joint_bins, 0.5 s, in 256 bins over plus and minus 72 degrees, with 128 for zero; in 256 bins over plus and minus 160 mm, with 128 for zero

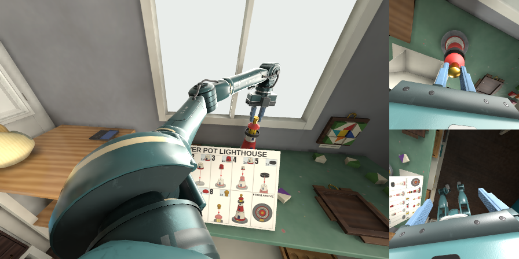R joints 112 28 -73 94 -67 115 -106, 403 -105 442, 0 0 -100, 0 -100 0, 110. L joints 100 49 -87 50 -92 104 69, 557 461 306, -1 -1 -100, 93 -38 -1, 26. Torso joints 432. Base. Head 65 31. Camera 67 82 583, 36 78 -52, 91 -42 0

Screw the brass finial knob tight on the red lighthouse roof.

128 128 128 128 128 128 128 255 127 127 129 127 127 129 23 48 128 128 128 128 128 128
